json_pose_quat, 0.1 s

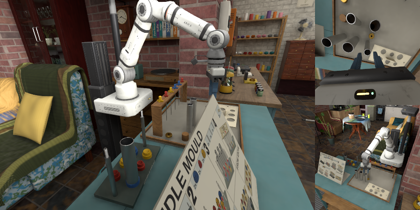R 623 -146 180, 0 0 -100, -32 95 0, 35. Base. Camera 667 -841 416, -38 84 -39, 92 40 -5
{"arm": {"position": [0.623, -0.146, 0.180], "rotation": [0.002, 0.163, -0.987, 0.001], "gripper": 0.035}, "base": [0.000, 0.000, 0.000]}

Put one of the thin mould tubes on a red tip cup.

{"arm": {"position": [0.624, -0.146, 0.179], "rotation": [0.000, 0.163, -0.987, 0.001]}}
